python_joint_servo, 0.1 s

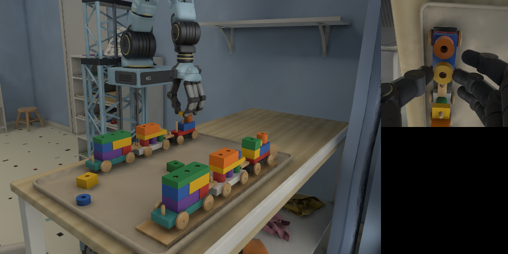R joints 18 21 -5 136 4 24 -24, 459 -173 132, -2 0 -100, 100 -6 -2, 26, tips 0 -28 177, 30 32 178, 0 21 178, -30 33 178. Torso joints 485. Base. Camera 1096 -1063 357, -54 80 -26, 82 57 2
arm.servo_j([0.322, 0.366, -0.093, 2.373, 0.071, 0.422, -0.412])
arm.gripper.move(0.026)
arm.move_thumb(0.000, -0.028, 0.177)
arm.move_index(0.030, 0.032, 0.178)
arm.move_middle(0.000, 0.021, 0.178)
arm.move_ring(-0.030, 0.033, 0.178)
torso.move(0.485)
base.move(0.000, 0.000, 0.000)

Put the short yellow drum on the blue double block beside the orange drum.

arm.servo_j([0.324, 0.376, -0.091, 2.374, 0.073, 0.411, -0.413])
arm.gripper.move(0.011)
arm.move_thumb(0.000, -0.021, 0.175)
arm.move_middle(0.000, 0.007, 0.173)
